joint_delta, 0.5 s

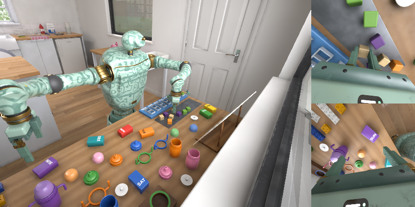R joints 147 78 -113 50 -148 138 -145, 417 -709 983, 1 1 -100, -87 49 0, 110. L joints 107 18 -94 93 124 -105 145, 529 42 831, 0 0 -100, 60 -80 0, 27. Torso joints 178. Base. Camera 992 -730 1411, -54 66 -51, 76 65 4

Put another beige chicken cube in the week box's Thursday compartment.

L557548522599574458473494 B500500500
